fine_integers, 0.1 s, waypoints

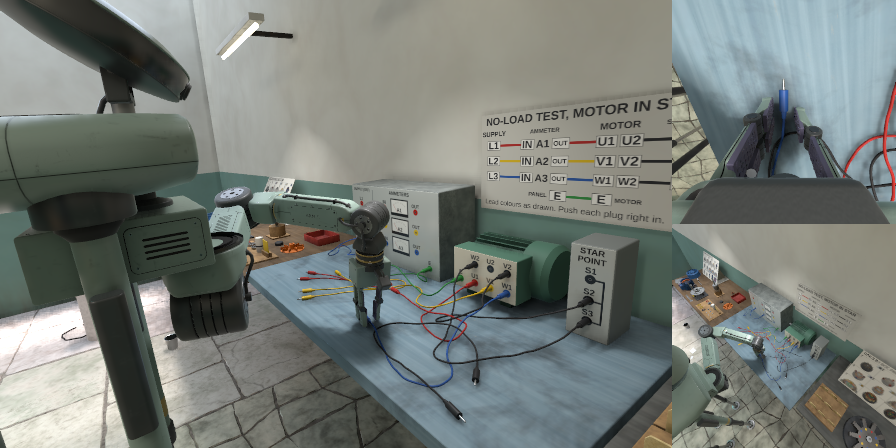R 582 58 27, 3 16 -99, 98 -20 0, 26. Base. Camera 142 -587 437, 49 84 -23, 85 -51 -8
58247,5791,2733,-23440,-19172,-1957,2624,0,0,0

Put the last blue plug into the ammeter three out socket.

58205,5767,1991,-23459,-19179,-1958,2625,27,15,1
